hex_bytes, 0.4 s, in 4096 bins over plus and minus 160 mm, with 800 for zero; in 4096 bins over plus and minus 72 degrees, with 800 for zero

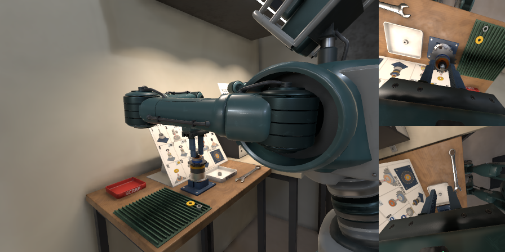R 219 157 897, 1 100 0, 72 -1 -69, 28. L 19 203 739, 0 100 0, -69 0 -73, 35. Base. Camera 1227, -1 13 99, 100 6 0

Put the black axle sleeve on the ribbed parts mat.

800800800800800800BF97FF805829800800800AF7800800800
